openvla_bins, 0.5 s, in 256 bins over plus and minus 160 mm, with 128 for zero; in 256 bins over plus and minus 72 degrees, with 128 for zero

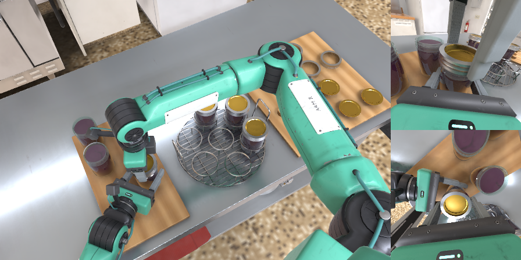R -138 87 842, 1 52 86, -8 -85 52, 73. L -131 110 903, 36 -66 67, 93 30 -20, 65. Base. Camera 882, -2 -52 -86

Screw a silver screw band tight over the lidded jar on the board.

128 129 130 129 139 146 140 128 128 128 128 128 128 115 128 128 128
